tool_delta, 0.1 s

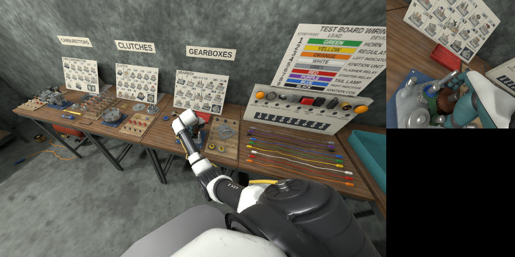R 14 608 570, 0 100 0, 44 0 90, 66, tips 15 6 125, 23 88 125, 6 87 125, -10 40 66, -22 39 59. Base. Head -29 46. Camera 688, 0 72 69, 100 0 0

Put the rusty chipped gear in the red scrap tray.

R500500500500500500491t500504500i500495500m500495500r500500500l501500499 B500500500
